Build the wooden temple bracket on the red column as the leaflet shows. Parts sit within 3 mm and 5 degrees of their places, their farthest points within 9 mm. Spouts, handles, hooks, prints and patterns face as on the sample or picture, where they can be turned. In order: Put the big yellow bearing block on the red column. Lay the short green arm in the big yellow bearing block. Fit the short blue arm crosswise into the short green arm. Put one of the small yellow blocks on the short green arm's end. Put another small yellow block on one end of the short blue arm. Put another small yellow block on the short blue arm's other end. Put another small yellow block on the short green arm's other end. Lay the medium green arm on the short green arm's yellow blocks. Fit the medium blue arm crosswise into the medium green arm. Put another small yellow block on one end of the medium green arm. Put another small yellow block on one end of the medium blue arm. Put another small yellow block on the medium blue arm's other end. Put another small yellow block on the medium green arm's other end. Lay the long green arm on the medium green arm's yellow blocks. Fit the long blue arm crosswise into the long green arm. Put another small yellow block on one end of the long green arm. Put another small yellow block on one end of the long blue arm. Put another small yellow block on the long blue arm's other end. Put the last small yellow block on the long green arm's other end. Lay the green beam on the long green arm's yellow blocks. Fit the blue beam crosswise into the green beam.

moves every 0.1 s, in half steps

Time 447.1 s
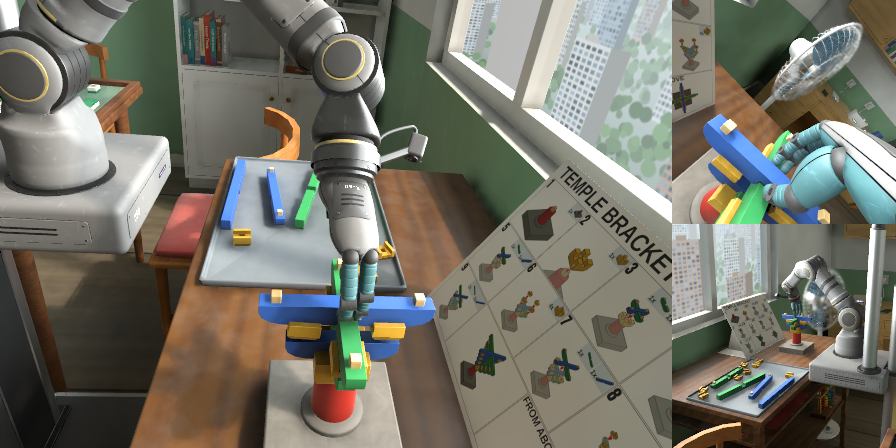C531 R516571342500600497505497400022t511523604i519556606m505557606e455496415

Ri500502500m500502499
Rt501499500
R500498500
R500492500
R500486500
R501482498
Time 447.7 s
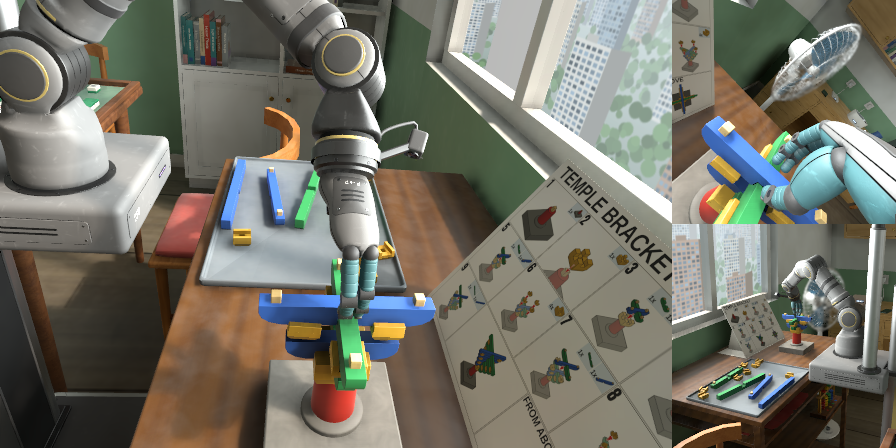C531 R516570342500600497505497400024t512521604i519557606m505558605e454496415

R501482498500496500500
R500486500500486500500
R498492499500470500500
R497498501500454500500
R498500499502442501500
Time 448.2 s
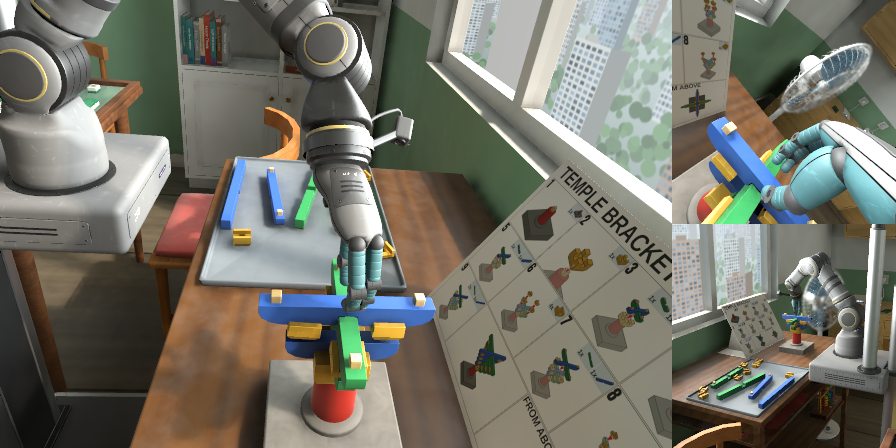C531 R515568342501600497523497403024t512521604i519557606m505558605e451493414

R497500498501438503500
R497500498501436503500
R496500500502436501500
R496500500502434501500
R497500498500434500500
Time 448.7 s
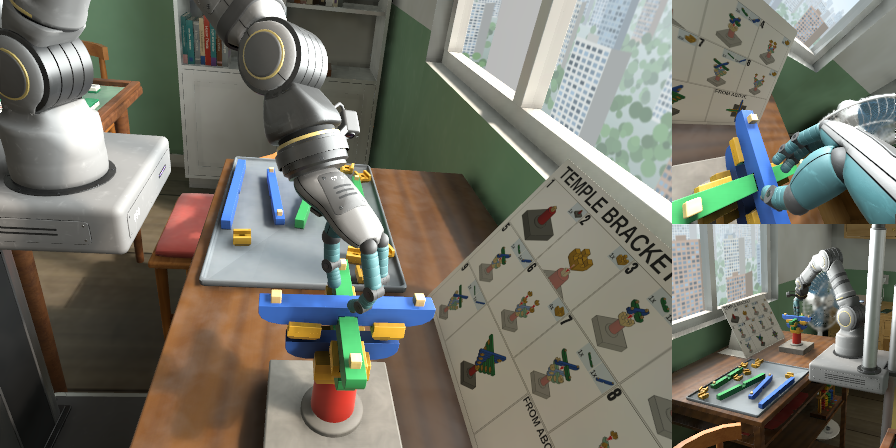C531 R515568342500600498566499425024t512521604i519557606m505558605e441487405

R498500499500434500500
R498498499500434500500
R498498499502434501500
R497498498502434501500
R498500499500434500500
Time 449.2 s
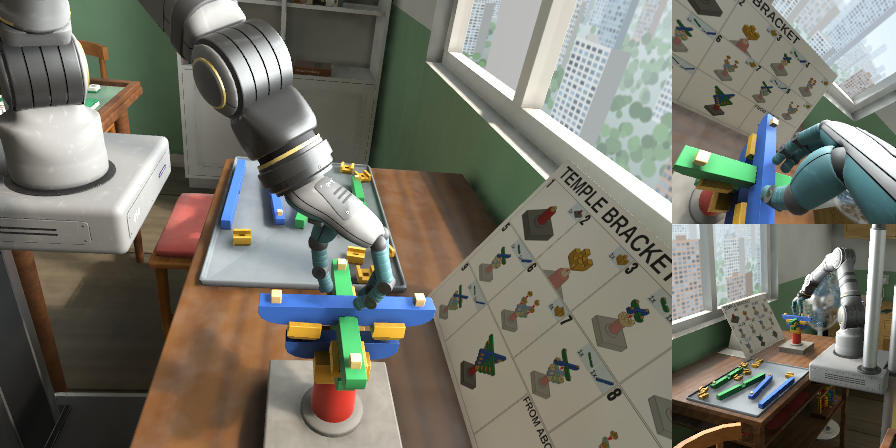C531 R514568342500600499593499464024t512521604i519557606m505558605e432488392

R498500499500434500500
R498500499500436500500
R498500499500442500500
R498502499500450500500
R498502499500468500500
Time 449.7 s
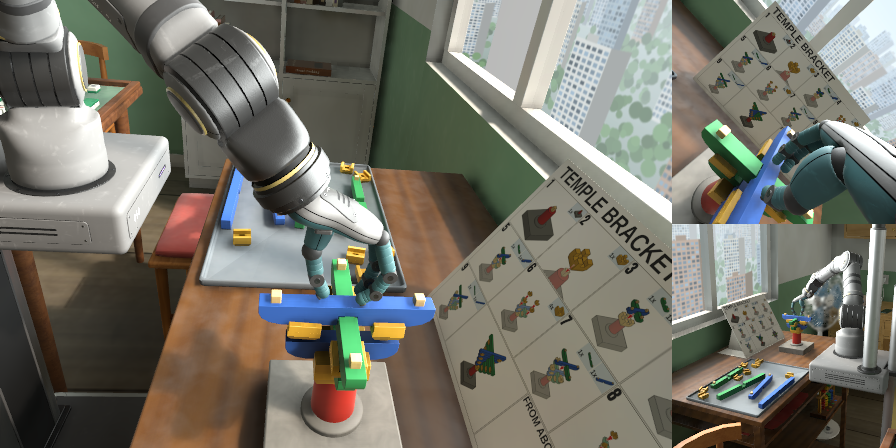C531 R514568342501600498600500507024t512521604i519557606m505558605e428493380

hold
hold
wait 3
R502500501
R502502501501502503500
R503506502
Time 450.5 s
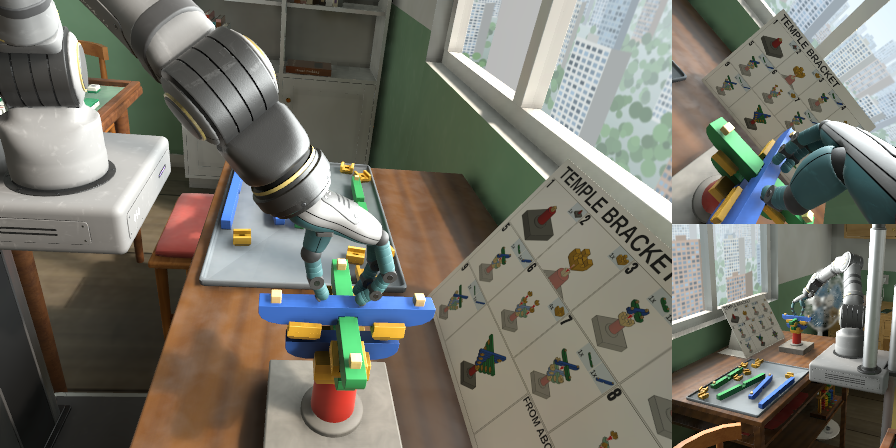C531 R513569342500600499600500510024t512521604i519557606m505558605e428494379

R503510502
R503512502500500500500
R503514502t501500500
Ri501501500
hold
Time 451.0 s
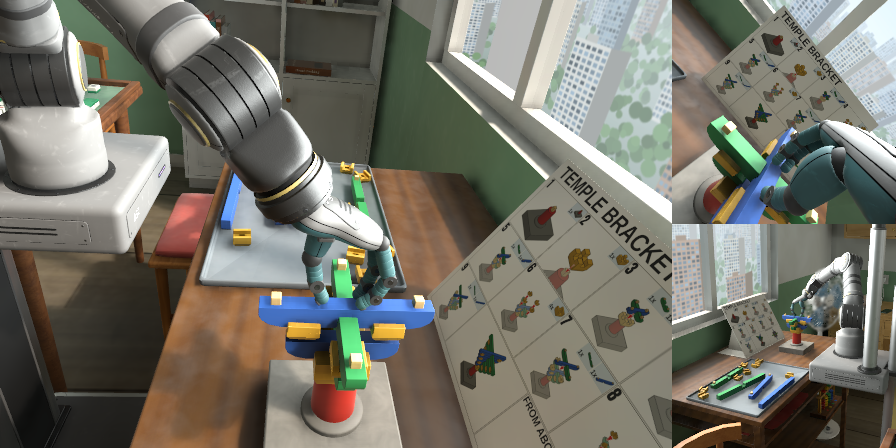C531 R514570342500600499600500509025t513520604i520556605m505558605e428495378

hold
R502510501
R503514499t500502500i501502500
R502518501500502500500
R502522501i500503501m500500501
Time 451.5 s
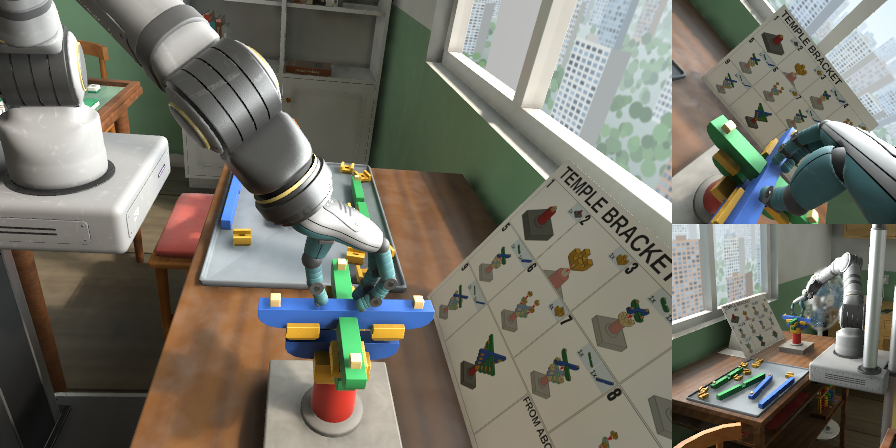C531 R514571342500600499600500509025t513520604i520556605m505557605e429495378

R502524501t500503500
R502526501t500504499i500501500
Rt501508499i500499500m500497500
Rt500507499m500498499
hold
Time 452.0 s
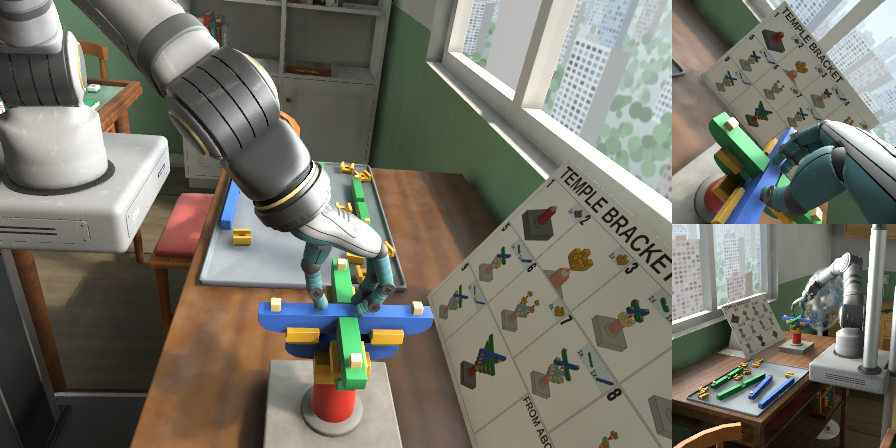C531 R514572342500600498600500508023t513521604i520556605m505557605e429495378

Rt501505499
Rt501504499
Rt500503499i500501500m500501500
R502508501t500503500
R500494500t501505499i499500500m500500501
R501474503t501508499i500498500m500498500
R498456511500496500500t501508499
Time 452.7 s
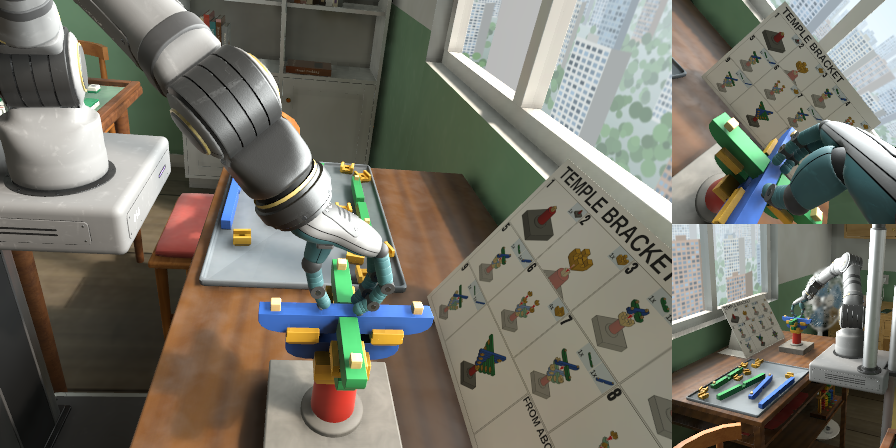C531 R514571342500600499600501508019t513524603i519556605m505556605e428495378

R490452545500486500500t500501500i500501500m500501500
R482468582500472500500t500491501i500507500m500507500
R476498611500460500500t499485502i500511501m500511501
R474524624500452500500t500487501e473480519
R476544627502446501500
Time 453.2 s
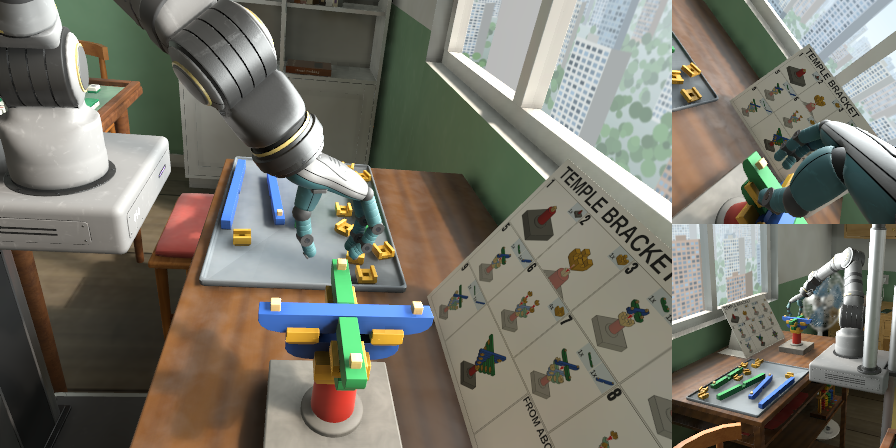C531 R510566359500600498596500529036t513516605i520564605m505564605e424489385

R479554627502442501500t500497500i500502500
R486558626502440501500
R495560627502438501500
R508562625502438501500
R518564624502436501500
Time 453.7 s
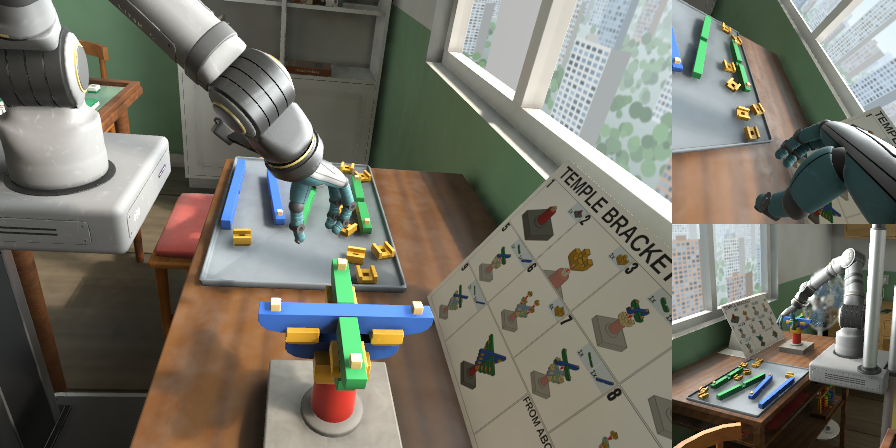C531 R507579386500600499574501567041t513512605i520566605m505566606e425491382

R531564620502438501500
R541564617502438501500
R552564612502442501500
R559564609500444500500
R561564605500450500500
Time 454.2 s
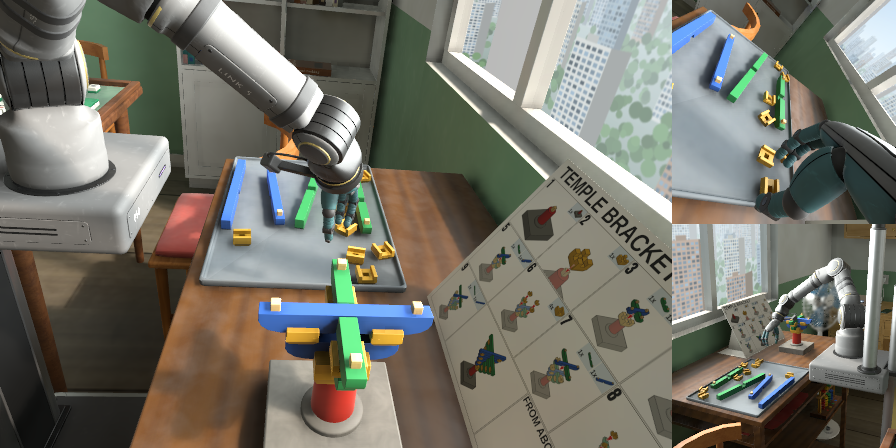C531 R516593411500600500537500593041t513512605i520566605m505566606e444504379

R559562597500456500500
R547556578500466500500
R534544557500476500500
R518528532500486500500
R510512515
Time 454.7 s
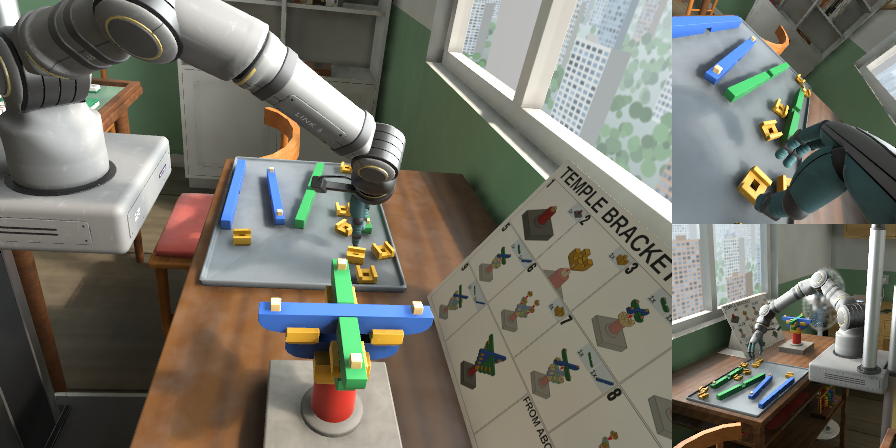C531 R525604427499600500513500599041t513513605i520566605m505566606e460517385

hold
hold
hold
hold
R503516499501500498500
R504534500
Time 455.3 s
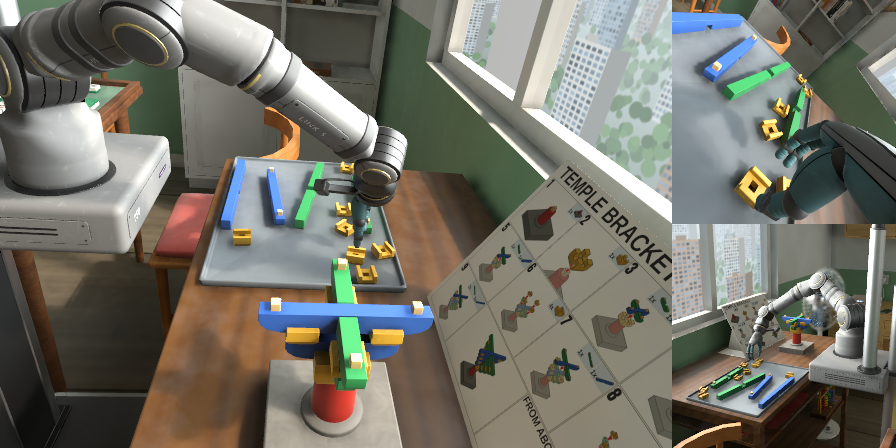C531 R526605428499600500512500599041t513513605i520566605m505566606e461518386

R503548499501502498500
R503548499t500504500i500497500m500497500
R500540500t500506500i500495500m500495500
R500528500t500506500i500495500m500495500
Rt500505500i500495500m500494500
